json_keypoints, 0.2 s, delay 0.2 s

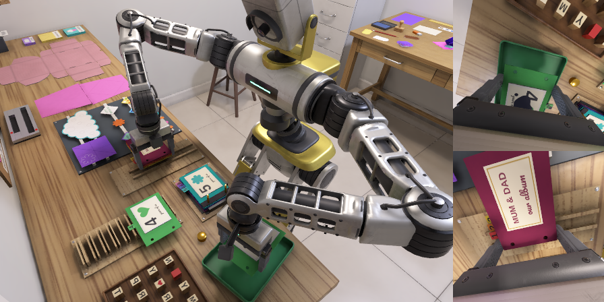R 358 -197 30, 0 0 -100, -100 7 0, 100. L 376 232 61, 0 0 -100, 19 -98 0, 99. Base. Camera 625 476 697, -47 -56 -68, -77 64 0
{"right": {"points": [358.5, -196.6, 150.2, 418.1, -200.9, 30.1, 298.4, -193.1, 30.3]}, "left": {"points": [375.9, 231.6, 181.3, 386.5, 173.4, 61.1, 364.5, 290.2, 61.4]}, "base": [0.0, 0.0, 0.000]}

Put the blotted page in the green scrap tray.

{"right": {"points": [358.4, -196.5, 150.6, 408.0, -200.3, 30.5, 308.4, -193.8, 30.7]}, "left": {"points": [376.2, 232.7, 172.0, 385.1, 184.1, 51.7, 366.8, 282.4, 52.2]}}
